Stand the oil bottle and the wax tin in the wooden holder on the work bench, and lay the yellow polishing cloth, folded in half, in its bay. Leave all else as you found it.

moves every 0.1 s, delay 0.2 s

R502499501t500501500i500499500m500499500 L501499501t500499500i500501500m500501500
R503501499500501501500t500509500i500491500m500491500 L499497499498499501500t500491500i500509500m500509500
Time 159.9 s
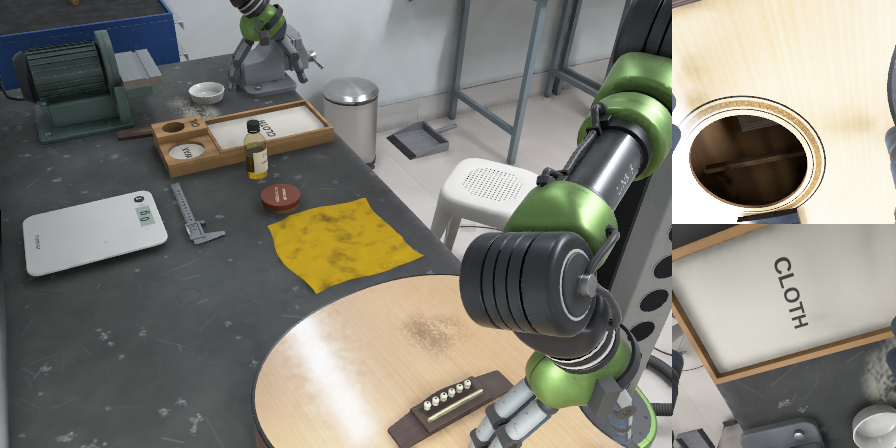C536 R464629551500600500402500478126t500425646i512574647m488574647e529543553 L553629339500600500598500522126t500575645i512426647m488426647e587553402

R504504495501503503500t500512500i500488500m500488500 L496493495496497502500t500488500i500512500m500512500
R507508489502506505500t500511500i500489500m500489500 L490486489492494504500t500489500i500511500m500511500
R509512483502508507500t500510499i500490499m500490499 L484478482488491506500t500496500i500499500m500499500
R514515477503512509500t500511500i500489500m500489500 L478469475483487509500t500485502i500511502m500511502
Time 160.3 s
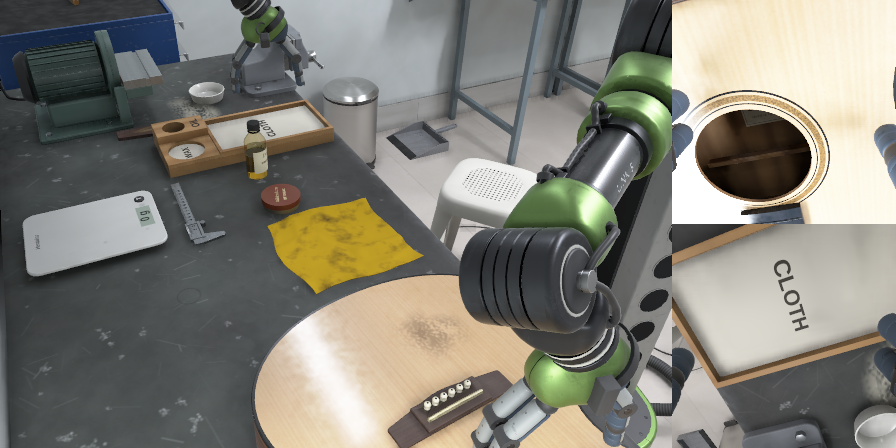C536 R465630550497600501402498481109t500436646i512562647m488562647e531546552 L551627337498600496597503525110t500564646i512437647m488437647e587553403

R519516471503515511500t500511500i500489500m500489500 L473461471480483512500t500497500i500504500m500504500
R525515466502517511500t500512500i500488500m500488500 L471456471478479515500t500498499i500503499m500503499
R530512463501518511500t500511500i500489500m500489500 L472454475478477516500t500503499i500497499m500497499
R534508463500518511500t500511500i500489500m500489500 L476455482479476517500t500481500i500512501m500512501
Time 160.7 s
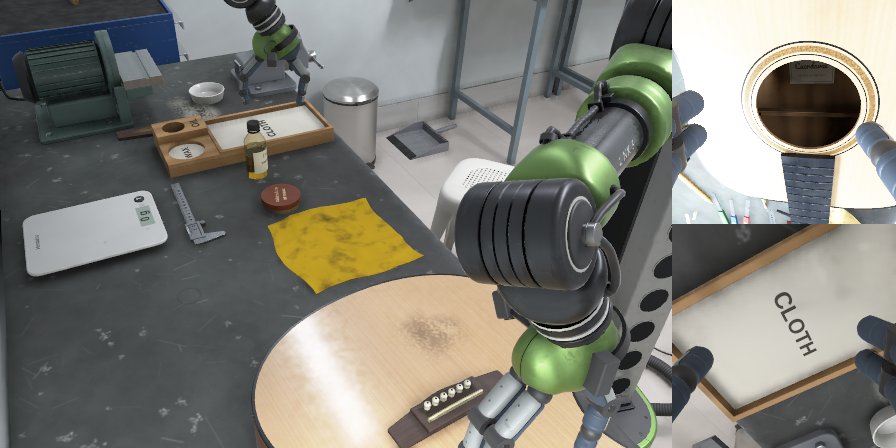C536 R471636538485599507401485500081t500450646i512548647m488548647e544556549 L541613325487594469587526542100t500558646i512442647m488442647e586553403

R537504464500518510500t500511500i500488500m500488500 L479456488481475518500t500499500i500500499m500500499
R539500465498517508500t500512500i500488500m500488500 L483459496483474519500t500488501i500510501m500510501
R539498467497516506500t500512500i500488500m500488500 L487463503486473520500t500511499i500495499m500495499
R540495469496515505500t500506499i500495499m500495499 L491469512489473521500t500508499
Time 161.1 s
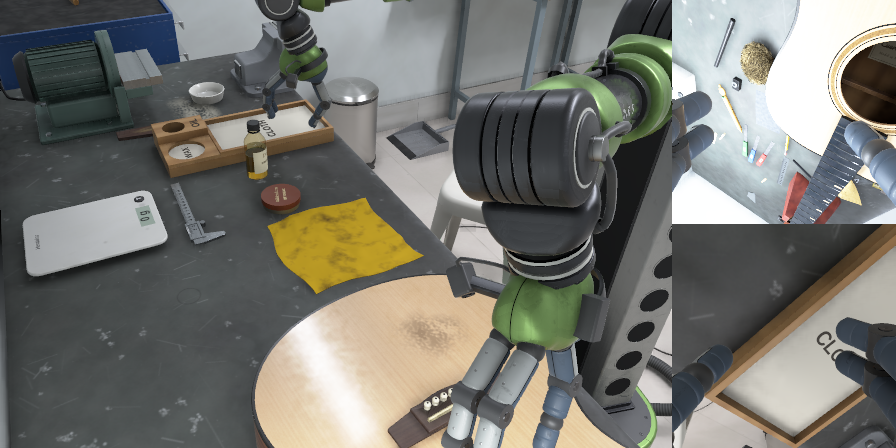C536 R482638527476597511405475519058t500462646i512537647m488537647e561565547 L534600320482583447567550555088t500551647i512446647m488446647e587556407

R541493471496514504500t500522494i500483496m500483496 L495474520492473522500
R542491472496514503500t500506499i500495499m500495499 L499481529495472522500
R543489474495513502500t500520494i500484497m500484497 L504487537498471521500
R543488475495512501500t500492503i500505502m500505502 L509496547502471521500
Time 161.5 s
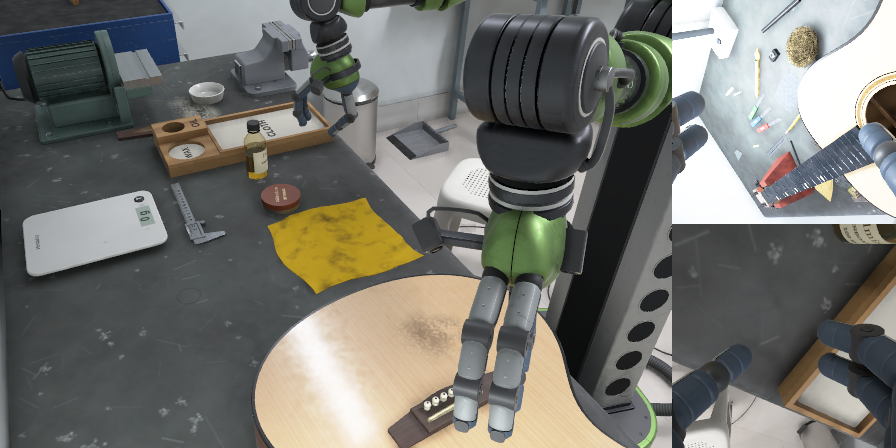C536 R498635514473596512412470538028t500478643i512523645m488523645e576570548 L531589327483571431525571566099t500559646i512443647m488443647e591561415

R544487477495511500500 L513503556505471520500
R544486478495511499500 L517510564509472519500
R544485480494510499500 L521514568512473517500
R544484481494510498500 L524517571515476514500
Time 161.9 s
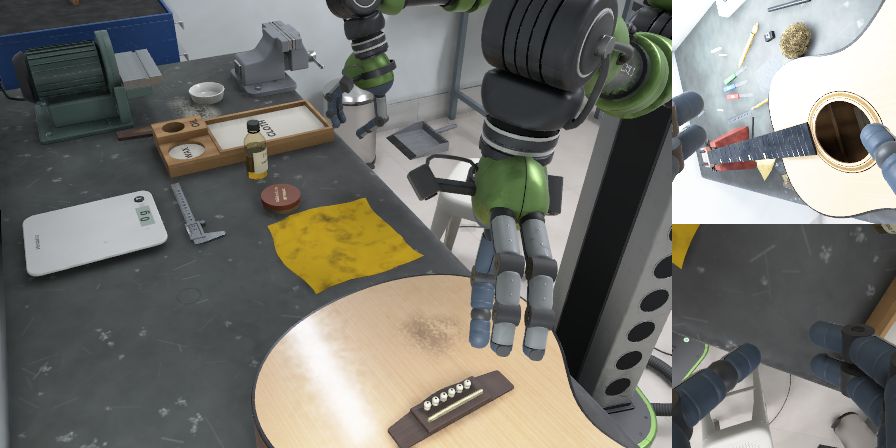C536 R513630506474596510419473552038t500472646i512527647m488527647e587572551 L536591346491572431484567573099t500559646i512442647m488442647e600568427

R545483483494509497500 L526519572516478512500
R543483484495508496500 L527519571517480509500
R540484487495507496500 L527518569517481507500
R533486489496506496500 L526515561516484505500
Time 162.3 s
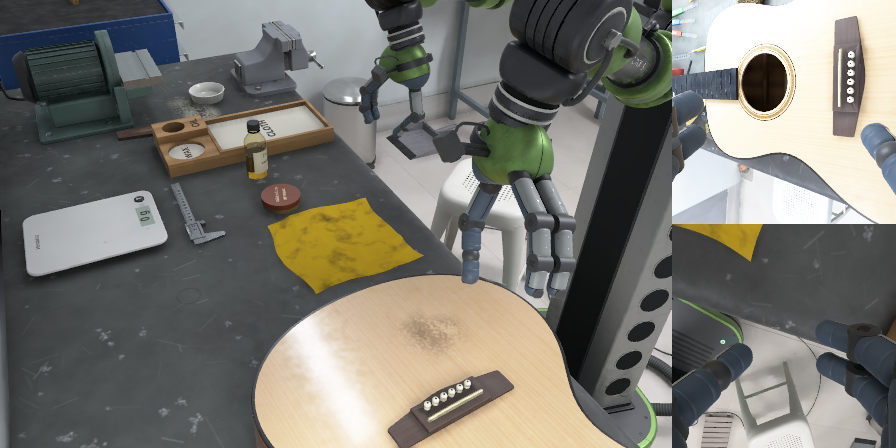C536 R528625499478597507424479562040t500471646i512528647m488528647e596573556 L545598371497583445456549575099t500559646i512442647m488442647e613572442

R528488492496504497500 L522512551514488503500
R520491495497503497500 L516508537510492502500
R513494497 L510504523507495501500
R507497498 L506502513504497500500
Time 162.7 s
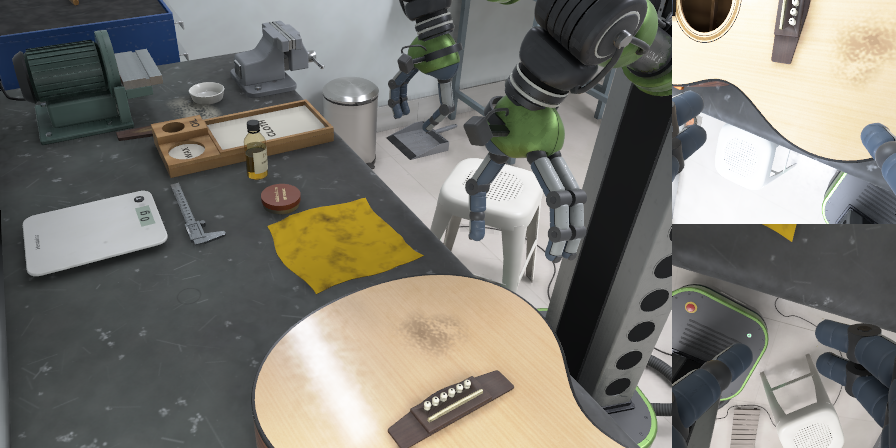C536 R537621496482598504427484566040t500471646i512528647m488528647e601573560 L551602388500590457444536575099t500559646i512442647m488442647e623573451

R506498499499501499500 L504501508503498500500
R505498499 L504501507
R506497499 L505501508502499500500
hold
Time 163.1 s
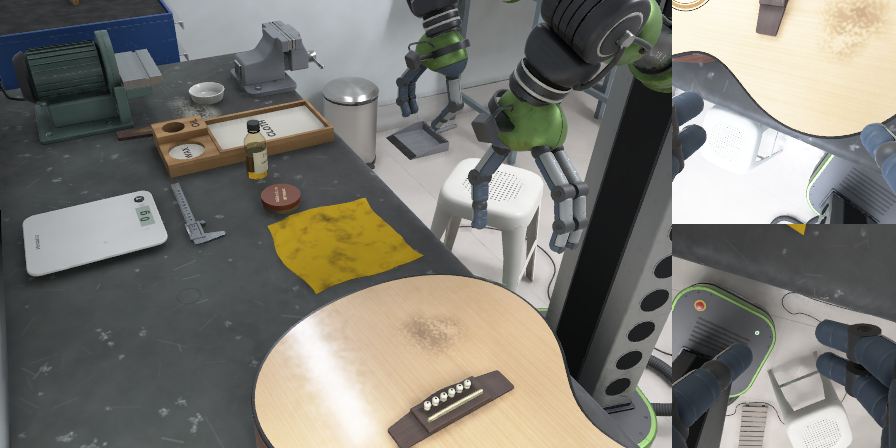C536 R539620495483599503427486567040t500471646i512528647m488528647e602573561 L553603392501592461442532574099t500559646i512442647m488442647e625573453

L503500504501499500500
hold
hold
hold
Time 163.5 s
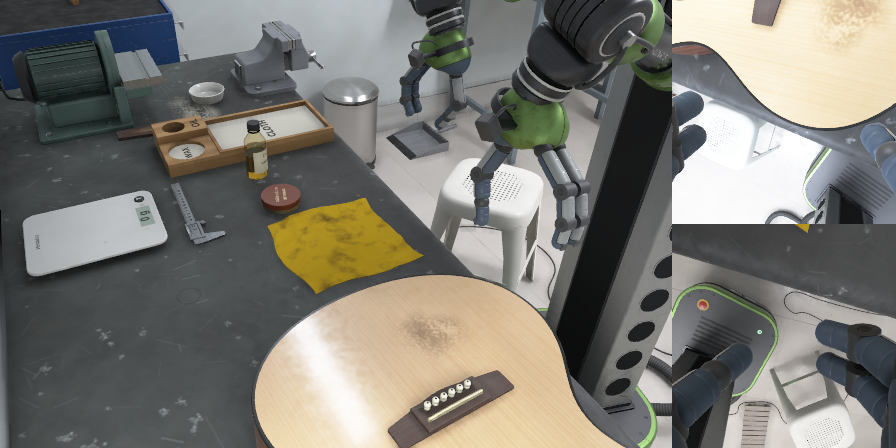C536 R540620495483599503427486567040t500471646i512528647m488528647e602573561 L554603393502593462441532574099t500559646i512442647m488442647e626573453

B501500497
B502502489
B504504478
B506505466
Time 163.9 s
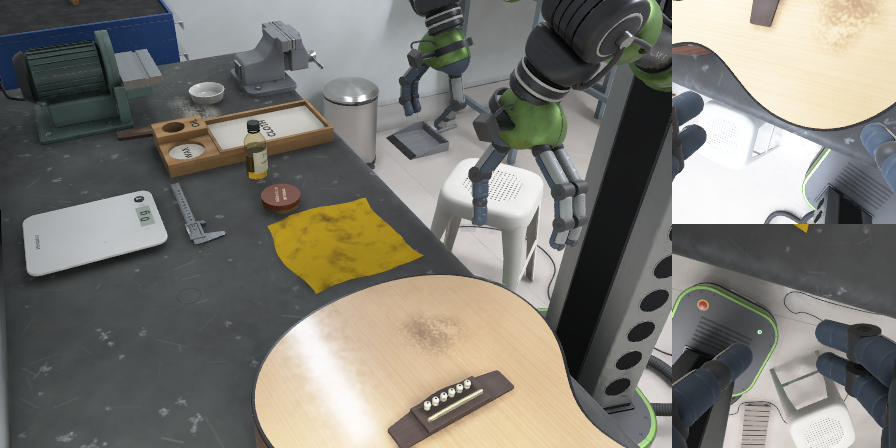C536 R540620496483599503428486568040t500471646i512528647m488528647e602573561 L552603394501593462442531575099t500559646i512442647m488442647e625573453

B509506456
B511508447
B512510439
B513510432
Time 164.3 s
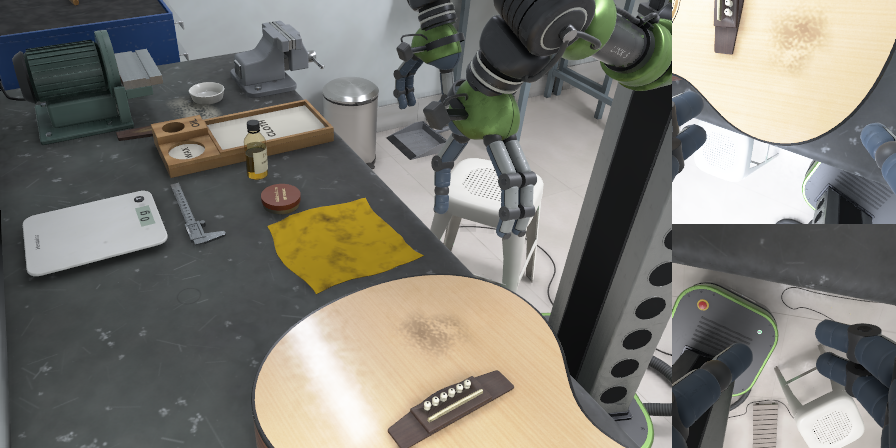C536 R536620504484599505437486577040t500471646i512528647m488528647e606573560 L536603401497593462452531582099t500559646i512442647m488442647e616573451

B514510426
B515511423
B516512421
B516512420
